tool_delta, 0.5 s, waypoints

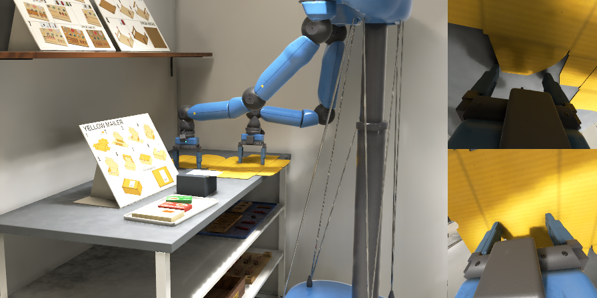R 123 475 2519, -5 99 -16, -95 0 33, 94. L -157 472 2409, 1 100 -1, 95 -1 -32, 94. Base. Camera 492, 0 16 99, 100 0 0

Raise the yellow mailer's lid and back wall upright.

R498500513500501500501 L501521452500500500500 B500500500
